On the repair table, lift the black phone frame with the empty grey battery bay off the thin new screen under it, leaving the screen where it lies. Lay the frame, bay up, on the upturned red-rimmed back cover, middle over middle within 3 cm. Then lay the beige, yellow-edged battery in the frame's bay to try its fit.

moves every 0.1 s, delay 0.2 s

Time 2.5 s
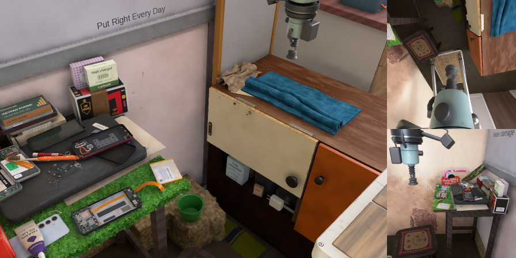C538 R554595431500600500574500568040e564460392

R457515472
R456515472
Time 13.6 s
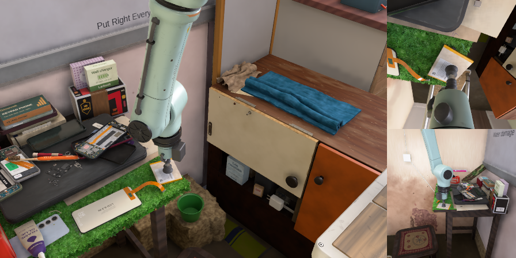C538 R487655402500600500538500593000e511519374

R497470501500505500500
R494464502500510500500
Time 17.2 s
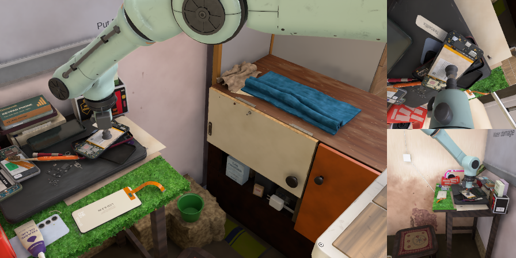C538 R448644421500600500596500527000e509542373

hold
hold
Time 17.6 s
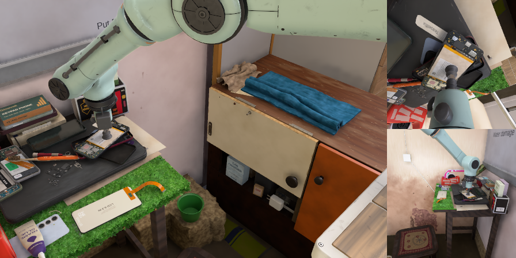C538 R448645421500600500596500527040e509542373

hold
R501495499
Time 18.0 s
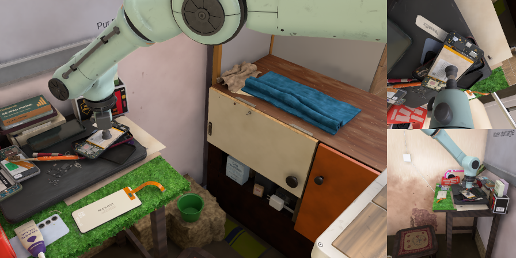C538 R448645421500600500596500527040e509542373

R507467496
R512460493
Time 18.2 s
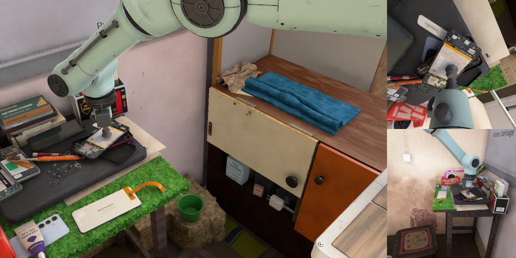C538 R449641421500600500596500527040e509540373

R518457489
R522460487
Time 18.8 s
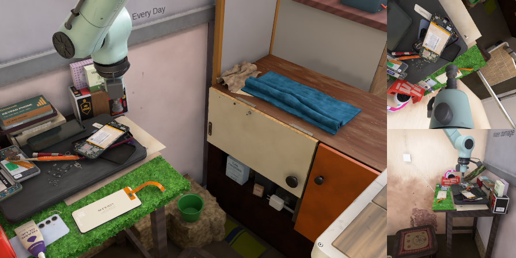C538 R459619415500600500596500527040e511508367

R505496498
hold
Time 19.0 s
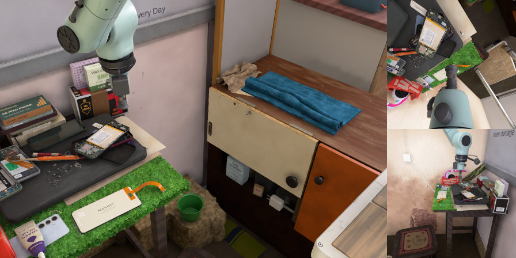C538 R463615412500600500596500527040e512502365

hold
hold
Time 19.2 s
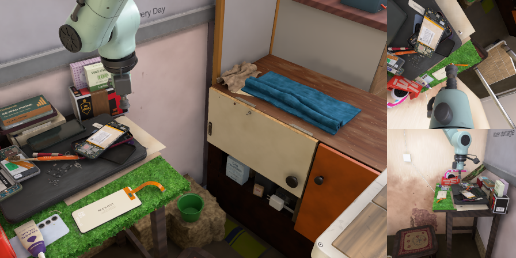C538 R464615412500600500596500527040e513501365

hold
hold
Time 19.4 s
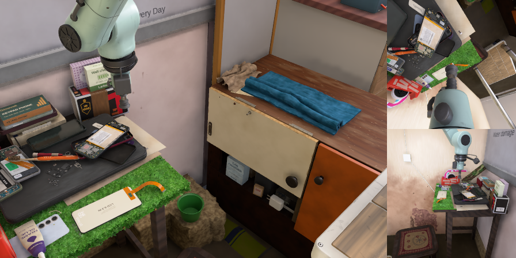C538 R464615412500600500596500527040e513501365

hold
hold
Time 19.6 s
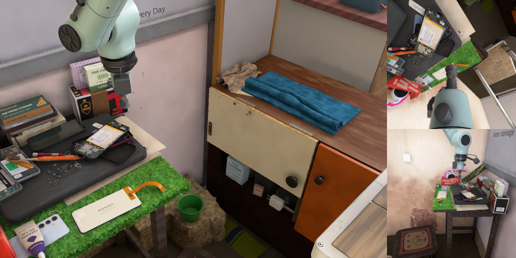C538 R464615412500600500596500527040e513501365

hold
hold
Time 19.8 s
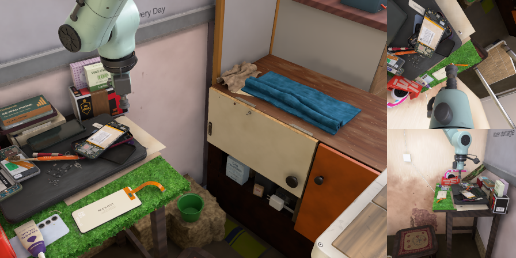C538 R464615412500600500596500527040e513501365

done
